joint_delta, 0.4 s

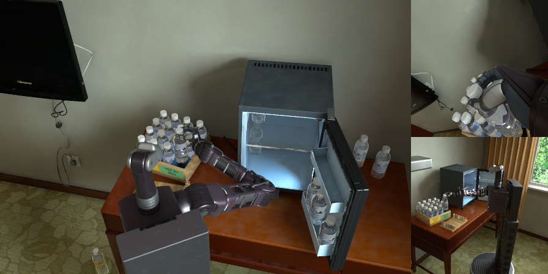R joints 12 62 -15 121 13 -36 140, 550 -260 259, 71 68 -16, 68 -73 -7, 24, tips 13 20 105, 20 58 105, 5 56 105, -9 36 47, -18 35 43. Torso joints 629. Base. Camera -770 103 1425, 71 -26 -66, -37 -93 -3

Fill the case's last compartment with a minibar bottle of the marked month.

R497500503506499496502485t504520494i499489497m500492497r500500500l500500500 B500500500
